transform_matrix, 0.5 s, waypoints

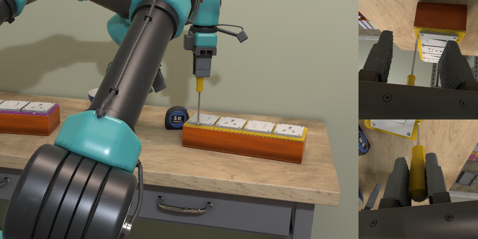R 769 18 215, 0 0 -100, -77 -64 0, 20. L 761 163 147, -4 -53 -85, 100 -2 -4, 57. Camera -400 -595 506, 82 48 -31, 51 -86 3
right matrix: 0.636 -0.772 0.000 0.769 -0.772 -0.636 0.001 0.018 -0.001 0.000 -1.000 0.215; gripper: 0.020
left matrix: -0.004 0.999 -0.045 0.761 0.848 -0.021 -0.529 0.163 -0.529 -0.040 -0.848 0.147; gripper: 0.057

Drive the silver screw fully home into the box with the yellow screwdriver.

right matrix: -0.332 -0.943 -0.001 0.767 -0.943 0.332 -0.001 0.017 0.001 0.001 -1.000 0.212; gripper: 0.000
left matrix: -0.004 0.999 -0.045 0.761 0.849 -0.021 -0.529 0.163 -0.529 -0.040 -0.848 0.147
